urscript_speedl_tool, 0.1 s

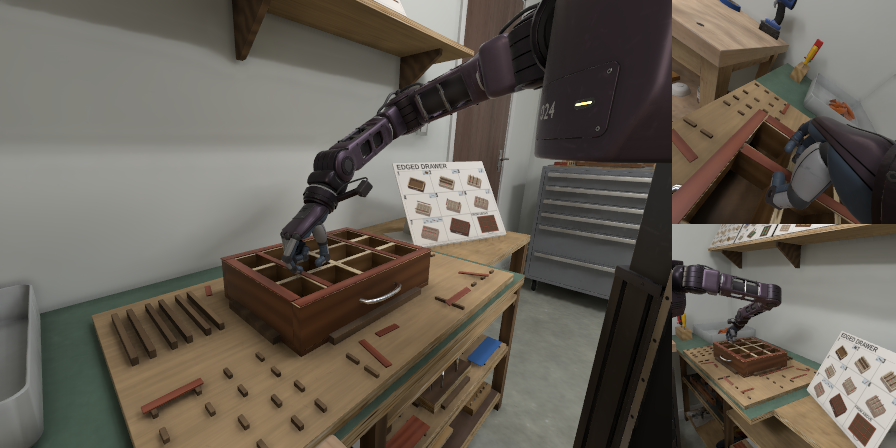R -45 209 492, 12 99 -13, -73 0 -68, 17, tips 14 19 90, 14 60 92, 5 36 63, -8 34 55, -18 32 50. Base. Camera 322, 0 25 97, 100 0 0

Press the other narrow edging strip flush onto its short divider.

speedl(in_tool([0.031, 0.005, 0.060, 0.01, -0.01, -0.07]), a=5)
rq_move(201)
set_thumb([0.000, 0.000, 0.000])
set_index([0.000, 0.000, 0.000])
set_middle([0.000, 0.000, 0.000])
set_ring([0.000, 0.000, 0.000])
set_little([0.000, 0.000, 0.000])
set_base([0.000, 0.000, 0.00])
